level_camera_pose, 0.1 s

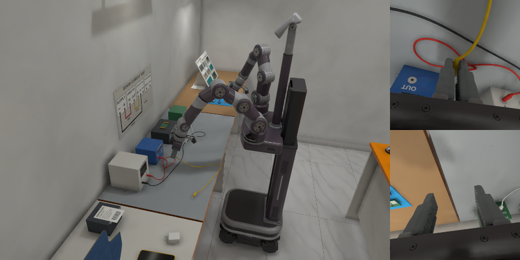R 273 910 2044, -41 90 11, -25 0 -97, 60. L -110 995 1411, -27 96 2, -9 -1 -100, 10. Base. Camera 1869, 1 50 87, 100 -2 0
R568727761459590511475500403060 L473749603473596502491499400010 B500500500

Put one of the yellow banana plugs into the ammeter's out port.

R568727761459590510475500403060 L468750610473596506477500403000
